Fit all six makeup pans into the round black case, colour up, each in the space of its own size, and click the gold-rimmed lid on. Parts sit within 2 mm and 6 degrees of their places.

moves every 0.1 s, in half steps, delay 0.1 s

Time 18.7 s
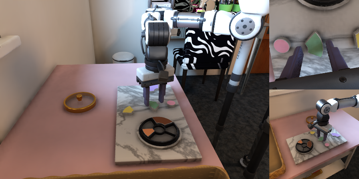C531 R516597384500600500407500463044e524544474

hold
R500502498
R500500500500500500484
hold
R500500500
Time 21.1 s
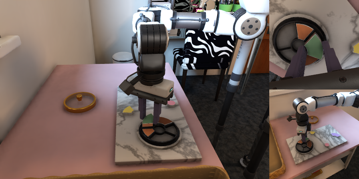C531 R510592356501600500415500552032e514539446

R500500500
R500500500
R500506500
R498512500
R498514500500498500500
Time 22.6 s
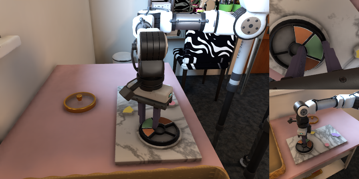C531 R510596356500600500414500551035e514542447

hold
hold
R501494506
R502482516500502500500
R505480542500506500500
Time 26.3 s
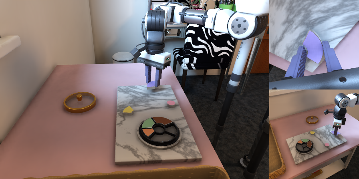C531 R517592408500600500417500555032e538542494

R499498426500424500500
R501500423500422500500
R501502423498420500500
R501500425498420500500e457498428
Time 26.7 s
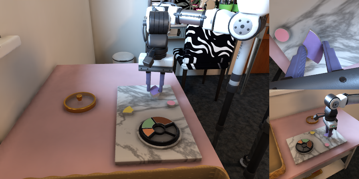C531 R517591391501600501400501500032e526541479

R501500425498420500500e462494430
R499500424498420500500
R499502426500422500500
R501500425500422502500
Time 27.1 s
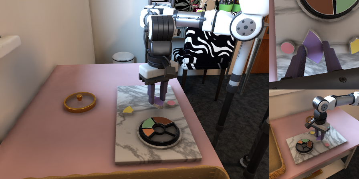C531 R518592377501600500414501449032e520541467

R501500423498420502500e475496426
R501500423498420500500e480494428
R499500426498422500500e483496427
R500502428498424500500e488498429
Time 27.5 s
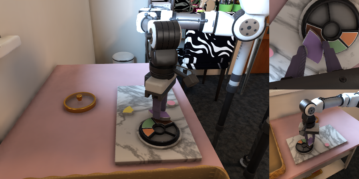C531 R518592360500600501458501409032e515541450

R500502432498428500500
R502500447498442500500
R502500466500462500500
R500500484500482500500
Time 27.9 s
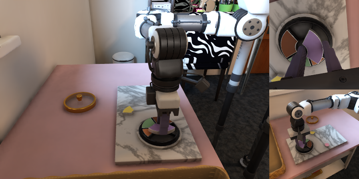C531 R518592345500600500512500401032e513541434

R499500494
hold
R500500500500500500500
hold
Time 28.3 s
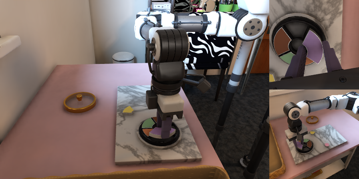C531 R518592343500600500517500401032e513541434

R500506502
R500514502500498500500
R500516500
R500514500
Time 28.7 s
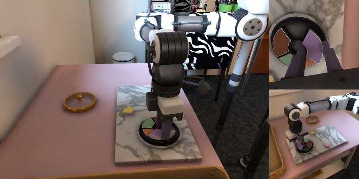C531 R518594343500600500518500402032e513542434

R500512500
R500512500
hold
hold
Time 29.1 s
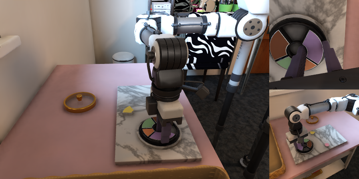C531 R518596343500600500518500402032e513544434

hold
hold
R500502500500500500512
hold
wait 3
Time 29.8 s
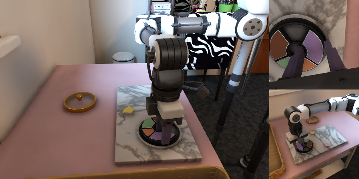C531 R518597343500600501518501402043e513544434

hold
R496492504500498500500
R493482511500492500500
R479480529498478500500e501488530
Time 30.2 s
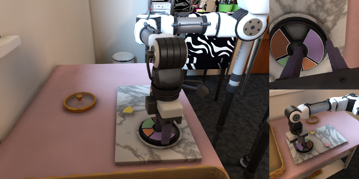C531 R518595345500600501521500402044e513543435

R460490555498458500500e504490556
R443498579500440500500e509494579
R434500592500430500500
R434500592500430500500
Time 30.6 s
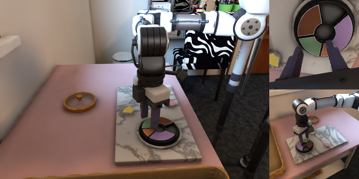C531 R508594357500600500552500415044e514541446

R439500586500434500500
R452506568500448500500e516498552
R469514542500466500500
R484514520500482500500
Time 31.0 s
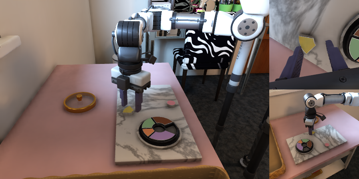C531 R496595375501600500584500446044e518543462

R495508507
hold
hold
hold
R500510500
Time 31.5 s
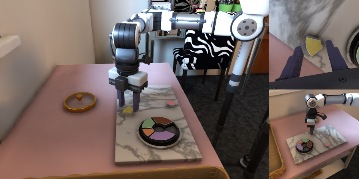C531 R495596376501600500586500449044e519543463

R500518500500500500483
R500516498
hold
R500500500
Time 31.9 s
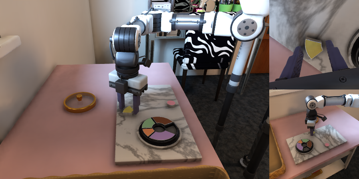C531 R495599376501600500586499449044e519545463

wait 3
R500500500500500500494
hold
hold
R500480500
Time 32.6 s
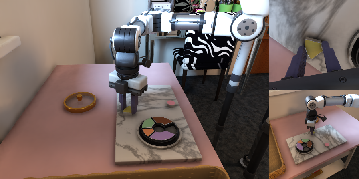C531 R495599376501600500586500449031e519545463

R502462498500506500500
R511464491500528500500
R522478483500552500500e495482491
R528490479502566500500
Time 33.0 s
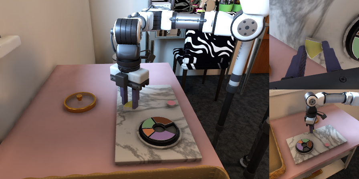C531 R497592374500600500573500432031e518541462

R529496476502572500500
R529500476500576500500
R529502476500576500500
R529500476500574500500e494494483
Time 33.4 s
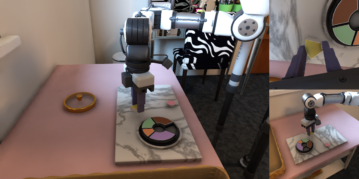C531 R504592369500600500526500403031e517542458

R529500476500574500500e492490481
R531500476500574500500
R529502476502576498500
R529500476502576498500
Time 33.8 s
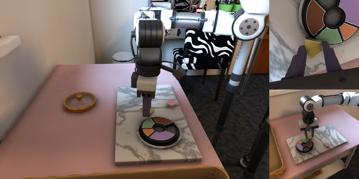C531 R510592364500600500478500403031e516540455

R529500476500574500500e493494479
R531500476500574500500e493494479
R529500476500576500500e495496476
R529502476500576500500e495498474
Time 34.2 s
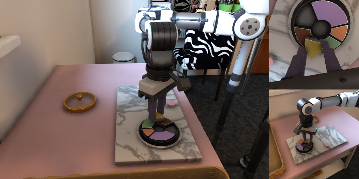C531 R516592359500600500429500430031e515540450

R529500476502574498500e493498475
R529500476502574498500e495498474
R527502477500570500500e497494474
R522500483500556500500
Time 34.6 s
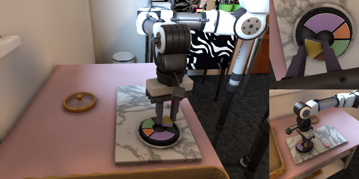C531 R523592353500600500401500485031e514539443

R515498488500538500500
R507498493500520500500
hold
R500500500500502500500
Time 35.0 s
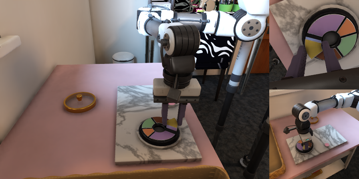C531 R526592351500600500400500503031e514539441

hold
R500500500
R500502500
R500508500
R500514498498500502500
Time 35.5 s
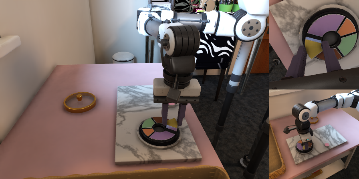C531 R526592351500600500400500503031e514539441

R498516498
R498514500500500502500
R500512500
R502512500
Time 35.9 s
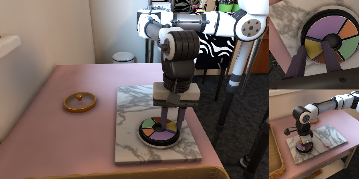C531 R525595351499600500400499503031e514541441

R500508500
hold
hold
R500502500500500500513
R500500502
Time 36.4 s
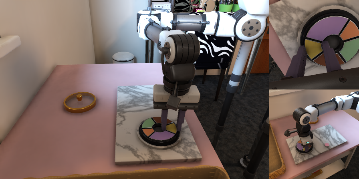C531 R525597351499600500400499503031e514541441

R501490506
R504478516
R507482545
R513494577e513498577
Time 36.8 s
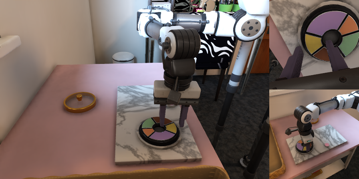C531 R526594354499600500400499503044e514540443

R515500595500500498500e521500596
R518500599e530500601
R517500597e536502599
R514500589e538500588
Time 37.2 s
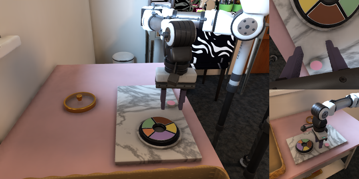C531 R529593374500600499400500504044e518540462

R511510563
R506516534
R502512514
R500504504
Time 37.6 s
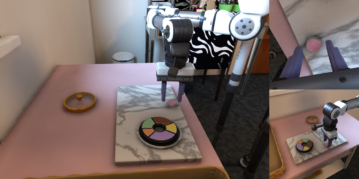C531 R531596386500600500400500503044e525542477

hold
hold
R500506498
R500512498
R500514498
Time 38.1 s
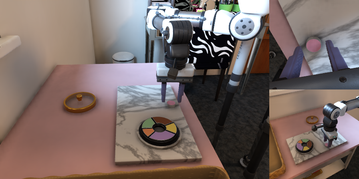C531 R531597386500600500400500503044e525542477

R500512496
hold
R502502500
R502500500500500500480
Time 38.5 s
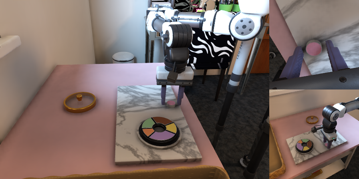C531 R531599386500600500400500503044e525543476

R500500500
hold
hold
hold
hold
